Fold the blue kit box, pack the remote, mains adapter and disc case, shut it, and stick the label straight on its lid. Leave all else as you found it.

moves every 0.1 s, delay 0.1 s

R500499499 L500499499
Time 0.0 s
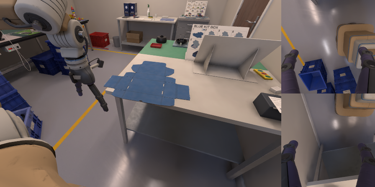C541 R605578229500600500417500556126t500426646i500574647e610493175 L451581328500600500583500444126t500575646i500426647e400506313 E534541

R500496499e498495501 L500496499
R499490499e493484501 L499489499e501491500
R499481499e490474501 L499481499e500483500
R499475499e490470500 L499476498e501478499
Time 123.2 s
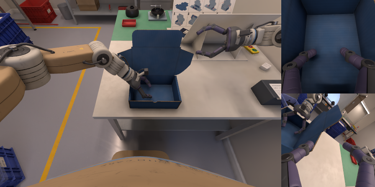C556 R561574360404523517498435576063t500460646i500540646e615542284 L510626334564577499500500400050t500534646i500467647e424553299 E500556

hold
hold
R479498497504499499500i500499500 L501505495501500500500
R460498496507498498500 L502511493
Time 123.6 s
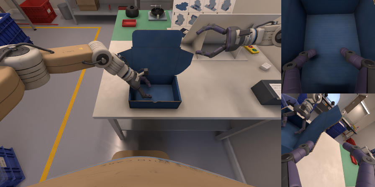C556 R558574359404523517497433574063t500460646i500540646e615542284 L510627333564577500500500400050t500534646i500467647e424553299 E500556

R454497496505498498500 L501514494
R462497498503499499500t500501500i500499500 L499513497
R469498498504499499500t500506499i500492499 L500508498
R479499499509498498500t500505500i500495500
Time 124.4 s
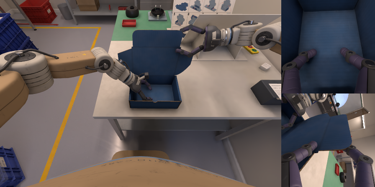C556 R539574359406527522481408533040t500470645i500527645e616541284 L511631333565576500500500400050t500534646i500467646e426556299 E500556

R498498488536500488500t500497501i500506502
R497500489537501486500t500498501
R497502489537500485500t500498500i500504501
R497503490535498483500i500502500
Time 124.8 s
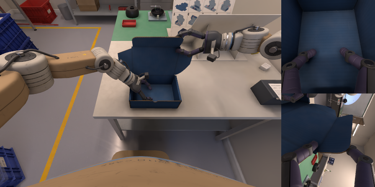C556 R538575356411529536464408485046t500470646i500532647e623538278 L511631333565576500500500400050t500533646i500467646e426556299 E500556

R497505490535498482500i500501500
R497507491533498482500t500499500
R497509492531497482500t500505499i500491498e503496497
R497510493530496481500t500511498i500481496e501497499 Le503501500
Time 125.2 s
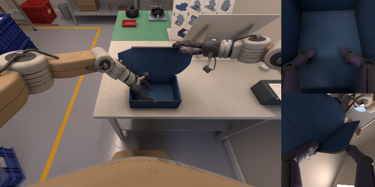C556 R538577352418530548445437445043t500473645i500532646e626536274 L511630333565576500500500400050t500533646i500467646e425556299 E500556

R497510495527494481500t500518495i500470491
R499511496525494482500t500521493i500466487 Li500500502
R500509497522494485500t500514495i500473489
R500505499518495487500t500509498i500484495
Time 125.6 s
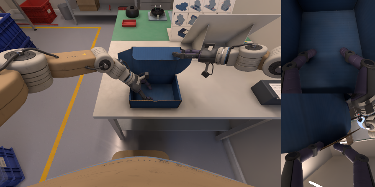C556 R537582351421531553440475424017t500484643i500517643e626536274 L511630333565576500500500400050t500534646i500467647e425555299 E500556

R499500500511497492500t500504500i500493499 Li500499501
R499497499503500498500t500502500i500497500
R498494495494503506500t500501499i500499500
R498490493485506513500t500500499i500501500
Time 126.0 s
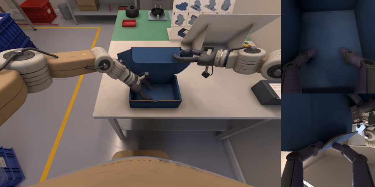C556 R537582350421530553440479423018t500481645i500515643e626537273 L511630333565576500500501400050t500533646i500467647e425555299 E500556

R499487496473508520500t500499499i500504500
R500486500464509524500t500497499i500506500e500498500 L498504497
R504487504461507524500t500481500i500521502e498495503 L498489497500500499500
R510488506463504521500t500481501i500525502 L497471497500500497500
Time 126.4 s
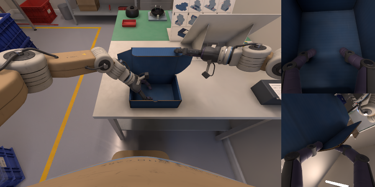C556 R538577350418528549447430451032t500475644i500523644e627537272 L511630332565576500500500400050t500533646i500466647e424555299 E500556

R519491504472502516500t500486501i500521502 L495456496500500495500
R528494500484501509500t500494501i500507501 L491455492500501495500i500501499
R534497499493501504500t500498501i500499501 L485460487500501495500
R535498499 L480462485500500495500e467486495
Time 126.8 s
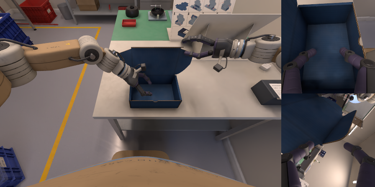C556 R549574351414527543459412475064t500460646i500541646e630536268 L507612330570571501500501400049t500533646i500467647e413549299 E500556

R523499499 L476465482499500495500e464484492
L476468482499501495500e468489491
R500499499 L484480488e480494493
Le495498498
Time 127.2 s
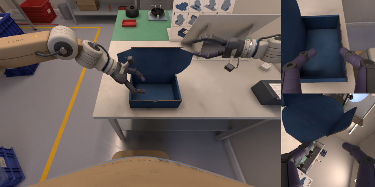C556 R556574351414527543460412476062t500460646i500539647e631537266 L499600323574567501500501400049t500533646i500467647e400544295 E500556

hold
L500499499
hold
hold
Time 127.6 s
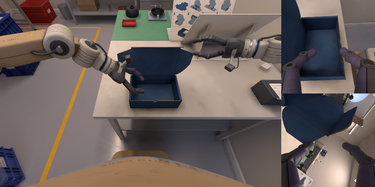C556 R556575351414527543460412476062t500460646i500539647e631537266 L499600323574567500500500400049t500533646i500467647e399544295 E500556

R489503486500499499500
R480507473
R476510466
R476510466
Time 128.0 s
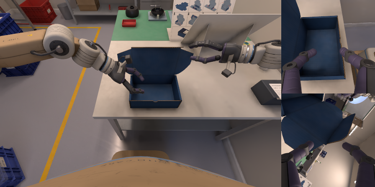C556 R549578343414528543459412475062t500460646i500539647e633538262 L499600323574567500500500400049t500533646i500467647e399544295 E500556

R476511466
R478510468
R487505480
hold
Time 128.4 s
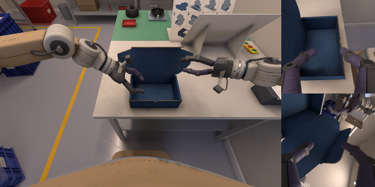C556 R541582331414528543459412475062t500460646i500539647e635540259 L499600324574567500500500400049t500533646i500467647e400544295 E500556

hold
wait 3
R499499499
hold
R499499500
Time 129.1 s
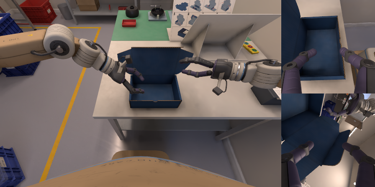C556 R541582331414528543459412475062t500460646i500539647e635540259 L499600324574567500500500400049t500533646i500467647e400544295 E500556

hold
R499499499
hold
B498498504
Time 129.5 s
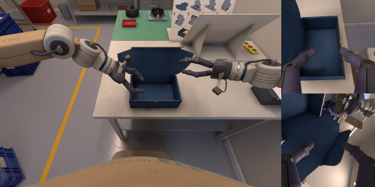C556 R541582331414528543459412475062t500460646i500539647e635540259 L499600324574567500500500400049t500533646i500467647e400544295 E500556

B495493511
B492488520
B489483528
B486478536
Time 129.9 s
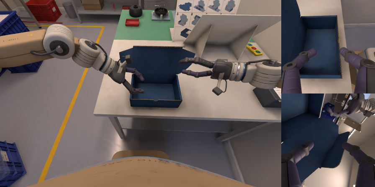C556 R541582331414528543459412475062t500460646i500539647e634540258 L499600323574567500500500400049t500533646i500467647e400544297 E500556

B483474543
B480469551
B478465557
B476460565
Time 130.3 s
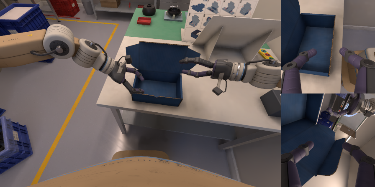C556 R541582331414528543459412475062t500460646i500539647e634540257 L499600323574567500500500400049t500533646i500467647e400544299 E500556

B474457569
B472454574
B470451579
B469449582
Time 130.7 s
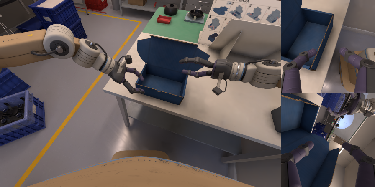C556 R541582331414528542459412475062t500460646i500539647e633540257 L499600324574567500500500400049t500533646i500467647e399544300 E500556

B469448583
B469446585
B468446586
B468447585
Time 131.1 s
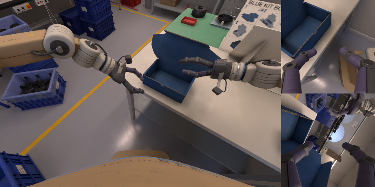C556 R541582331414528542459412475062t500460646i500539647e633540257 L499600324574567500500500400049t500533646i500467647e399544300 E500556

B468446586
B469447584
B470449581
B471451578
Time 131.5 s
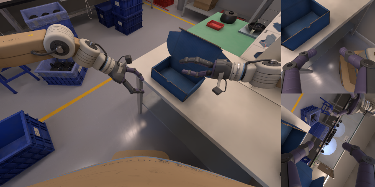C556 R541582331414528542459412475062t500460646i500539647e635540260 L499600324574567500500500400049t500533646i500467647e400544296 E500556

B473454573
B475459567
B476462563
B479465556
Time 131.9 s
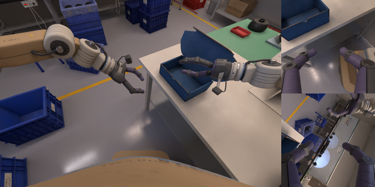C556 R541582331414528542459412475062t500460646i500539647e633540258 L499600324574567500500500400049t500533646i500467647e399544299 E500556

B482470548
B484475541
B486480533
B489484526
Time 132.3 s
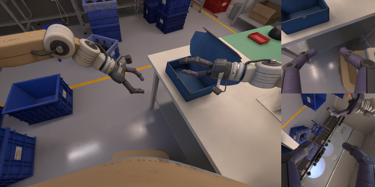C556 R541582331414528542459412475062t500460646i500539647e634540260 L499600324574567500500500400049t500533646i500467647e399544295 E500556

L499498498 B493489517
B497494509
hold
hold
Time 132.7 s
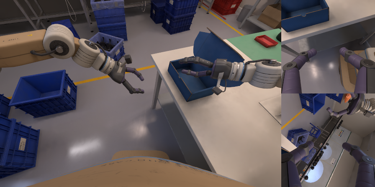C556 R541582331414528543459412475062t500460646i500539647e634540260 L499600324574567500500500400049t500533646i500467647e399544295 E500556

R499498498
hold
hold
hold
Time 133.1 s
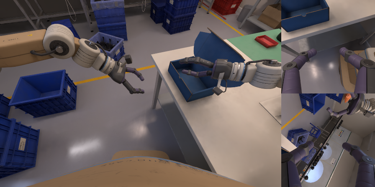C556 R541582331414528543459412475062t500460646i500539647e635540259 L499600323574567500500500400049t500533646i500467647e399544295 E500556

hold
R501499496500500499500t500501500i500499500
R514501484500499494500t500503500i500495500
R528503470500497488500t500511498i500483497
R534504463499496485500t500505499i500493499
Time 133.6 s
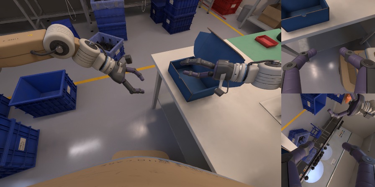C556 R547583325416535541453416475052t500464646i500533646e638538252 L499600323574567500500500400049t500533646i500467647e400544295 E500556

R535505461499496485500t500499500i500503500
R535506463499495485500
R535506463499495485500t500497501i500506501
R534505463498494485500
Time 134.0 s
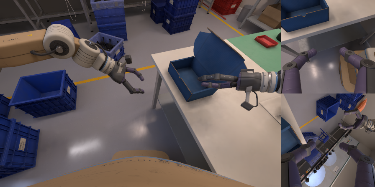C556 R561586312422550537439426472054t500464646i500535646e641538234 L499600324574567500500500400049t500533646i500467647e399544295 E500556

R535505462498494485500
R535505462498494485500
R535506463498493485500
R535506463497493485500e496506480
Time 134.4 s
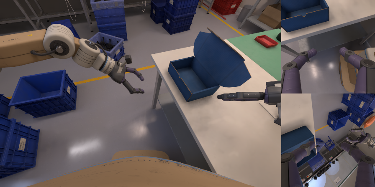C556 R576589296431566531427439469056t500464646i500536646e641539219 L499600324574567500500500400049t500533646i500467647e399544296 E500556

R535506463497493485500
R534505463497493485500
R534506462497493485500e496489481
R534506462496493486500e496480481
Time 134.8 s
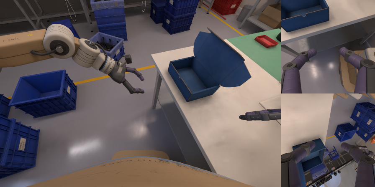C556 R593593279446581522419456462056t500464646i500536646e639540210 L499600324574567500500500400049t500533646i500467647e399544296 E500556

R535506462496492486500e495474481
R535506463496492486500e493471483
R535506462496492486500e490467484
R535506463495492486500e490465486
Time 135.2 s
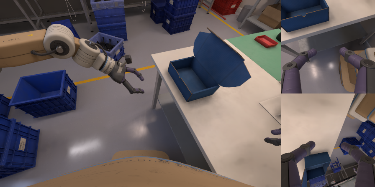C556 R608597263460591512416469455056t500464646i500536646e635528200 L499600324574567500500500400049t500533646i500467647e399544296 E500556

R534506463495492486500e487461489
R535506462495492487500e485458492
R534505463495492487500e485464494
R535505463495492487500
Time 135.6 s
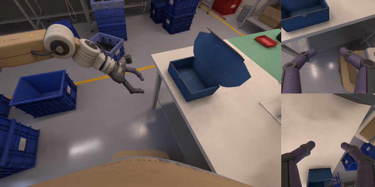C556 R622599249475597503417480448056t500464646i500536646e629512196 L499600324574567500500500400049t500533646i500467647e399544296 E500556

R534506463495492487500
R535506463495492487500
R534506463494492487500
R534506463493492487500
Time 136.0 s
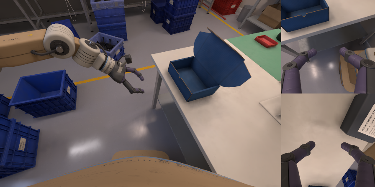C556 R637602234492600495421491440056t500464646i500536646e625507193 L499600324574567500500500400049t500533646i500467647e399544296 E500556

R533506463493492488500
R534507462493492488500
R534507462493492488500
R533507464493492488500e498505493
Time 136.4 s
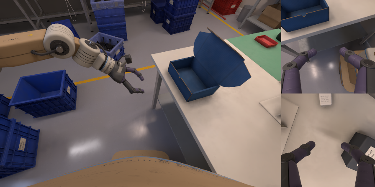C556 R652606218510598485428497431056t500464646i500536646e622506190 L499600324574567500500500400049t500533646i500467647e399544296 E500556

R534507463492492488500
R534507463492493488500
R532507466493493489500
R519504479495496493500
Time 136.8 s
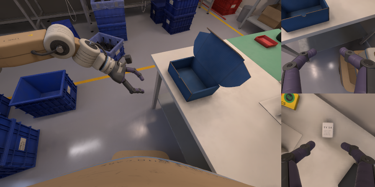C556 R667609203527593476435499424056t500464646i500536646e622509188 L499600324574567500500500400049t500533646i500467647e399544296 E500556

R506500492
R500499499
hold
R499502500t500501500i500499500
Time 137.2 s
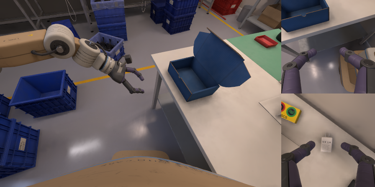C556 R671610199531591474437499422056t500464646i500536646e622509188 L499600324574567500500500400049t500533646i500467647e399544296 E500556

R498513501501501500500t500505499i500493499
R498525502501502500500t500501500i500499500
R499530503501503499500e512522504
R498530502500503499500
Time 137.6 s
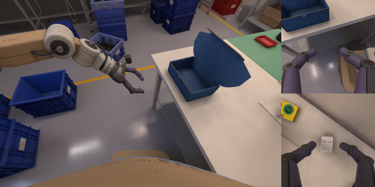C556 R671619200531591474435500424051t500466646i500533646e626515189 L499600324574567500500500400049t500533646i500467647e399544296 E500556

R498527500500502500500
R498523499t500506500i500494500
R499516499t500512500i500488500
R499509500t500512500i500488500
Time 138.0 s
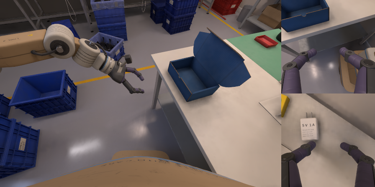C556 R670629200530591473434500425043t500471646i500530646e629521192 L499600324574567500500500400049t500533646i500467647e399544296 E500556

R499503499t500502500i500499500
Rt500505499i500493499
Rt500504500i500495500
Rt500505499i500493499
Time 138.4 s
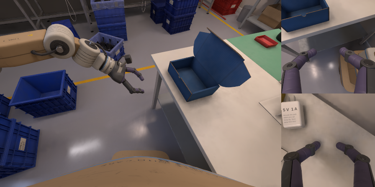C556 R670631200530591473434500425030t500477646i500523646e630522192 L499600324574567500500500400049t500533646i500467647e399544296 E500556

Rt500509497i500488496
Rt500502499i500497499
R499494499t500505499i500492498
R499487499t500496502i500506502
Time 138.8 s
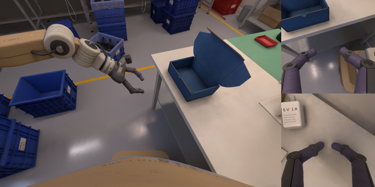C556 R670630200530591473434500425014t500484644i500514644e630522192 L499600324574567500500500400049t500533646i500467647e399544296 E500556

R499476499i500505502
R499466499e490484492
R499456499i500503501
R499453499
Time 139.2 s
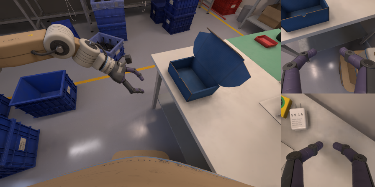C556 R670620200531591473434500425021t500481646i500518646e625514189 L499600324574567500500500400049t500533646i500467647e399544296 E500556

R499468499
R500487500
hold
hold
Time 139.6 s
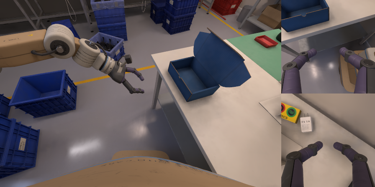C556 R671609201531591473434500425022t500480646i500519646e623509188 L499600324574567500500500400049t500533646i500467647e400544296 E500556

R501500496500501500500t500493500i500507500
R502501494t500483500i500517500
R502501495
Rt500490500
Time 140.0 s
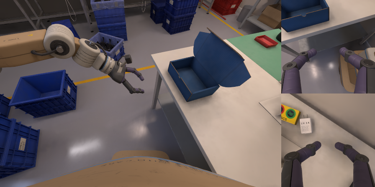C556 R672610199530591473433500426049t500467646i500532646e623510188 L499600324574567500500500400049t500533646i500467647e399544296 E500556

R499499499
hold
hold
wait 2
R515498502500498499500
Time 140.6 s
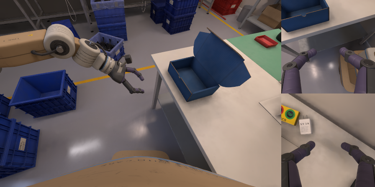C556 R672610199530591473433500426056t500464646i500536646e623510188 L499600324574567500500500400049t500533646i500467647e399544296 E500556

R530498505500495499500
R537499507500493500500
R536498506500493500500
R535498506500494499500e512511514
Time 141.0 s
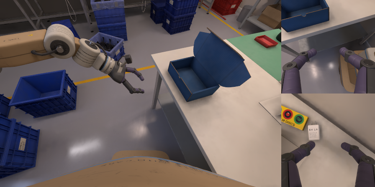C556 R684610202532592475439500421056t500464646i500536646e628513194 L499600324574567500500500400049t500533646i500467647e399544296 E500556

R533498505500494499500
R520498503
R507498500
hold
